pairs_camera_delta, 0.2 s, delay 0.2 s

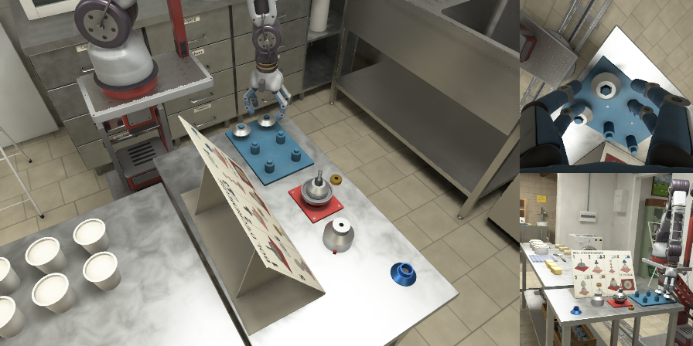R 22 -195 1140, 2 66 75, 95 23 -23, 69, tips 19 -42 144, 18 43 145, -18 43 145, -18 -42 144. Base. Camera 1657, -1 -66 -75

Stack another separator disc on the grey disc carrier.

position x=+0 y=+5 z=+5 rotation rx=+0.0 ry=+0.0 rz=+0.0 grip=-5 thumb thumb_x=+0 thumb_y=+3 thumb_z=-5 index index_x=+0 index_y=-4 index_z=-5 middle middle_x=+0 middle_y=-4 middle_z=-5 ring ring_x=+0 ring_y=+4 ring_z=-5 | base forward=+0 left=+0 turn_left=+0.0
